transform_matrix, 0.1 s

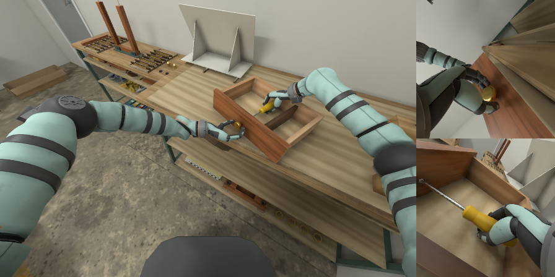R 643 -256 39, -13 18 -97, 83 56 -1, 0, tips 13 35 102, 19 43 103, 4 41 103. L 537 -109 61, 58 -81 -1, 81 58 2, 38, tips 12 -14 104, 20 -65 105, 5 -65 105. Base. Head 0 42. Camera 176 -2 464, 60 0 -80, 0 -100 0
right matrix: -0.543 0.830 -0.130 0.643 0.809 0.558 0.183 -0.256 0.224 -0.006 -0.975 0.039; gripper: 0.000; thumb: 0.013 0.035 0.102; index: 0.019 0.043 0.103; middle: 0.004 0.041 0.103
left matrix: 0.008 0.814 0.580 0.537 0.018 0.580 -0.814 -0.109 -1.000 0.017 -0.011 0.061; gripper: 0.038; thumb: 0.012 -0.014 0.104; index: 0.020 -0.065 0.105; middle: 0.005 -0.065 0.105
base: 0.000 0.000 0.000
head: -0.001 0.732

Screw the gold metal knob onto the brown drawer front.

right matrix: -0.546 0.828 -0.129 0.642 0.808 0.561 0.180 -0.254 0.221 -0.005 -0.975 0.039; thumb: 0.018 0.048 0.097; index: 0.017 0.033 0.099
left matrix: -0.357 0.734 0.578 0.536 -0.251 0.521 -0.816 -0.109 -0.900 -0.436 -0.002 0.060
base: 0.000 0.000 0.001
